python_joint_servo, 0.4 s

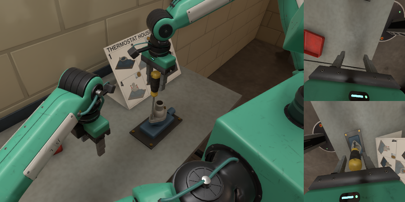R joints 138 4 -120 101 137 -64 154, 466 61 269, 0 -1 -100, 99 15 0, 52. L joints 89 78 -70 136 -77 103 -16, 375 339 222, 1 0 -100, -97 -25 -1, 60. Torso joints 597. Base. Camera -11 444 738, 58 -46 -67, -57 -82 6
right.servo_j([2.407, 0.067, -2.101, 1.770, 2.399, -1.121, 2.686])
right.gripper.move(0.052)
left.servo_j([1.555, 1.363, -1.221, 2.375, -1.342, 1.794, -0.277])
left.gripper.move(0.060)
torso.move(0.597)
base.move(0.000, 0.000, 0.000)

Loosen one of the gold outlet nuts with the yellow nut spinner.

right.servo_j([2.413, 0.068, -2.102, 1.775, 2.397, -1.115, 2.705])
right.gripper.move(0.012)
